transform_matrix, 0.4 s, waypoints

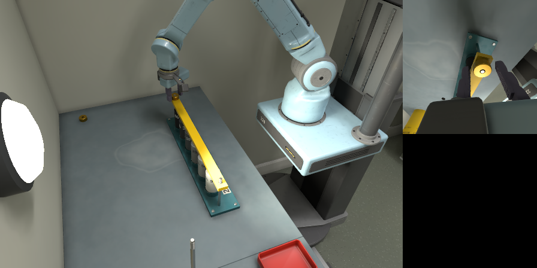R 493 -182 129, 1 0 -100, -89 -46 -1, 43. Camera 710 699 736, -27 -71 -65, -94 35 0
matrix: 0.463 -0.886 0.009 0.493 -0.886 -0.463 -0.004 -0.182 0.008 -0.006 -1.000 0.129; gripper: 0.043

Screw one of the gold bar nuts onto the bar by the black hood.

matrix: 0.975 -0.224 0.004 0.479 -0.224 -0.975 -0.005 -0.171 0.005 0.004 -1.000 0.129
